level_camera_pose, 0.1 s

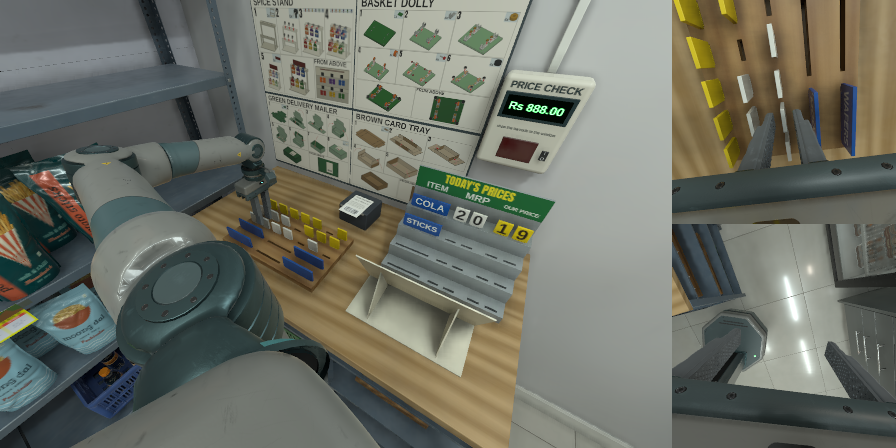R 552 288 -196, 0 100 0, 54 0 -84, 128. L -250 578 704, -1 100 0, -54 -1 -84, 28. Base. Head 57 41. Camera 639, 0 65 76, 100 0 0
R638572201500600500554500416128 L438645426499600500446499416028 B500500500 E500500

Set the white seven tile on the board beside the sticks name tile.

L437647426499600500445499416028
